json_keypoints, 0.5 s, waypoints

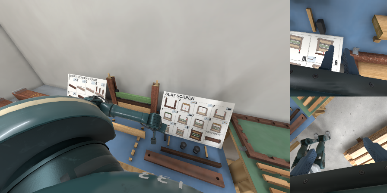R 349 -443 545, 0 0 -100, 0 -100 0, 110. L 425 242 95, 43 12 -89, -27 96 0, 22. Base. Head 42 38. Camera 94 58 648, 59 53 -61, 67 -75 0
{"right": {"points": [348.6, -443.2, 664.6, 348.7, -378.2, 544.6, 348.6, -508.2, 544.6]}, "left": {"points": [373.5, 227.9, 201.9, 419.4, 262.6, 94.6, 430.8, 222.2, 94.6]}, "base": [0.0, 0.0, 0.000], "head": [0.728, 0.660]}

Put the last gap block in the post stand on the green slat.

{"right": {"points": [348.7, -443.4, 664.5, 348.7, -378.4, 544.5, 348.7, -508.4, 544.5]}, "left": {"points": [377.5, 149.8, 146.1, 428.6, 203.4, 49.3, 449.6, 167.1, 49.4]}, "base": [-0.1, 0.1, 0.000], "head": [0.726, 0.660]}
